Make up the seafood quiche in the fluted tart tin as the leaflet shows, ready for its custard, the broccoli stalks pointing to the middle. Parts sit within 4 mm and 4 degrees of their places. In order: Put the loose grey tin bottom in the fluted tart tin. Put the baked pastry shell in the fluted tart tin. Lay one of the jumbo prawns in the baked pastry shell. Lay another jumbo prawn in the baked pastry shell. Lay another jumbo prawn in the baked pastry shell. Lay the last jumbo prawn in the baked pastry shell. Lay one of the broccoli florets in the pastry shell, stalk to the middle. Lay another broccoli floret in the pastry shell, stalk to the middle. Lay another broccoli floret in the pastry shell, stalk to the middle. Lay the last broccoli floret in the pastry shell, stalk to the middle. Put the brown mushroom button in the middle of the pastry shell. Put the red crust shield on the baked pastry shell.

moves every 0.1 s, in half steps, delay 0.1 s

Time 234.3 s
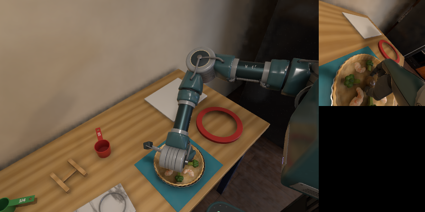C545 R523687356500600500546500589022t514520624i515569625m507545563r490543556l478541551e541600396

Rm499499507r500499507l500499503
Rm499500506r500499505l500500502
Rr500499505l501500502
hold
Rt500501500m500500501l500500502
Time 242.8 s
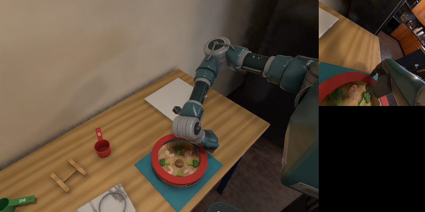C545 R546677364495600498592505538012t515528624i515563625m506545562r490543556l478542551e560604420

R503528495499500496500
R503526497
R501522498t499510498
R501514498
R499508498t499507498i501494498
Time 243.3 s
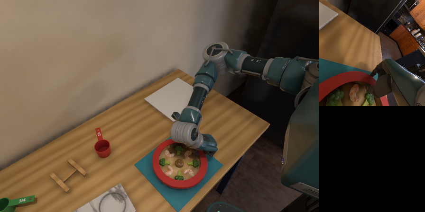C545 R546684364499600497592502538012t515527624i515563625m506545562r490543556l478542551e559608419

Rt500502499i500498499
R501500498t501499500i500501500
Rt501499500i500501500
Rt501498500i500502500
R501498498502500499500t500498500i500502500
Rt500496500i500504500
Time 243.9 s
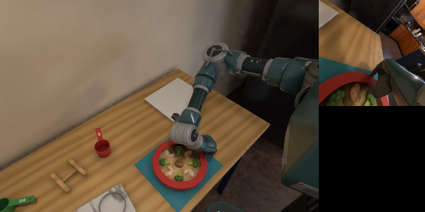C545 R546685364498600497592503538015t515525624i515566625m506545562r490543556l478542551e559608419

hold
Rt500499500i500503500m500499503r500498502l500499502
Ri500502500m500498507r500499504l500499503
Rm500498508r500497505l501498506
Rm500499507r500499506l500500504
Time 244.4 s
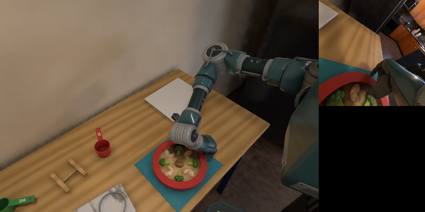C545 R546685364499600498592502538019t515523624i515570625m506544567r490542559l478540553e559608419

Rm500500505r500500504l500500502
Rm500500502r500501503l500500502
Rm500501502r500500502
Rr500500502
R501490498l500500502
R501470498r500500501
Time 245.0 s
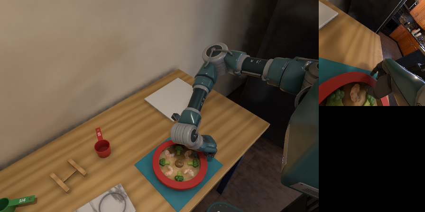C545 R546685364499600498592502538019t515523624i515571625m506544574r490541565l478540558e559608419

R499452498t500494500i500506500
R500448500t500488500i500512500l501499501
R506440505t500487500i500512500e502452512
R512428511e505432517
R519418521e519424528
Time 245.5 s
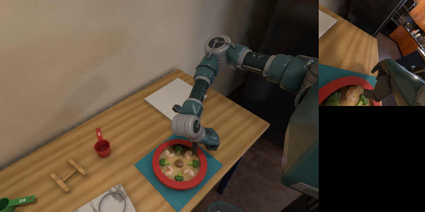C545 R547672365498600498592502539037t515511624i515582625m506544574r490541566l479539560e560602421

R528416531t500499500e534420536
R533422538
R530434537e545434532
R523452528
R516466518
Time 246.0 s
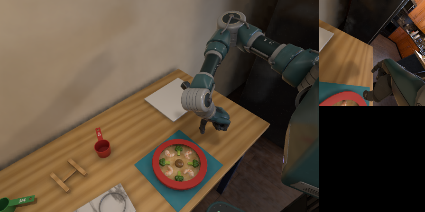C545 R554653374498600498592503538040t515509624i515584625m506544574r490541566l479539560e568583428

R509480508
R505492503500500500500
hold
hold
hold
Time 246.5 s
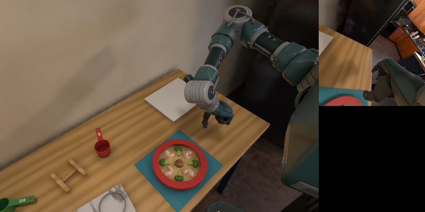C545 R555650376498600498592503539040t515509624i515584625m506544574r490541566l479539560e572579431

hold
hold
hold
hold
hold
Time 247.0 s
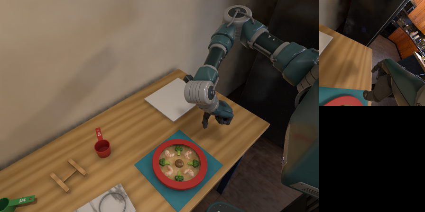C545 R555650376498600498592502539040t515509624i515584625m506544574r490541566l479539560e572579431

hold
hold
hold
hold
hold
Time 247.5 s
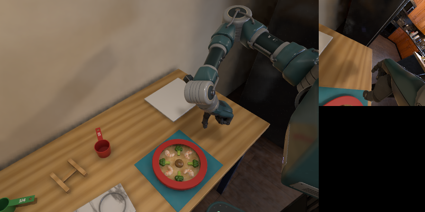C545 R555650376498600498592502539040t515509624i515584625m506544574r490541566l479539560e572579431

done
